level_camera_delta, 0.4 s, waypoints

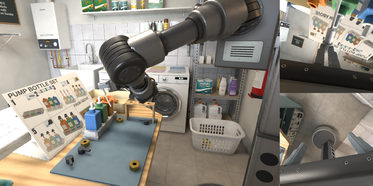R 393 122 1226, 1 100 0, 86 0 51, 110. L -185 217 771, -86 27 43, -42 12 -90, 10. Base. Camera 453, 0 32 95, 100 1 0

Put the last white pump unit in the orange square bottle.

R500500500 L502467567510525543490 B500500500
